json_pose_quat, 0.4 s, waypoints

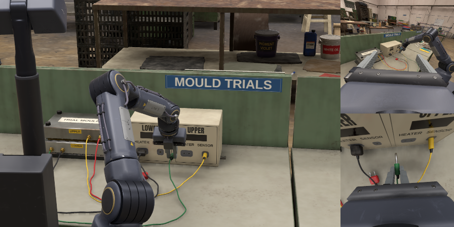R 631 -284 84, 42 -5 -90, -11 -99 0, 13. L 324 316 421, 55 -83 -7, -83 -56 4, 110. Base. Camera -1228 -387 921, 94 5 -34, 5 -100 -1
{"right": {"position": [0.631, -0.284, 0.084], "rotation": [0.011, 0.974, -0.053, 0.218], "gripper": 0.013}, "left": {"position": [0.324, 0.316, 0.421], "rotation": [0.335, 0.652, -0.330, 0.594], "gripper": 0.110}, "base": [0.000, 0.000, 0.000]}

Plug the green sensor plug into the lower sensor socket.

{"right": {"position": [0.655, -0.227, 0.067], "gripper": 0.000}, "left": {"position": [0.324, 0.317, 0.421], "rotation": [0.335, 0.652, -0.331, 0.594]}}
